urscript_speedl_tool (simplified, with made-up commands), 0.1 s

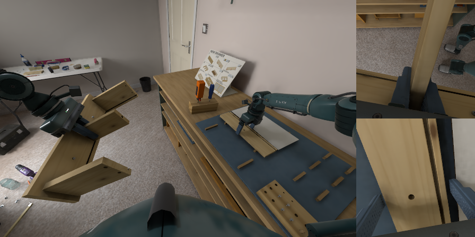R 382 511 472, 0 100 0, 91 0 42, 96. L -291 321 279, 43 90 11, 18 3 -98, 14. Base. Head -5 42. Camera 551, 0 67 74, 100 0 0

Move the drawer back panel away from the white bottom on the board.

right: speedl(in_tool([-0.004, -0.001, 0.000, 0.00, 0.00, 0.00]), a=5)
right: rq_move(125)
left: speedl(in_tool([0.000, 0.000, 0.000, 0.00, 0.00, 0.00]), a=5)
left: rq_move(254)
set_base([0.000, 0.000, 0.00])
set_head([0.00, 0.00])
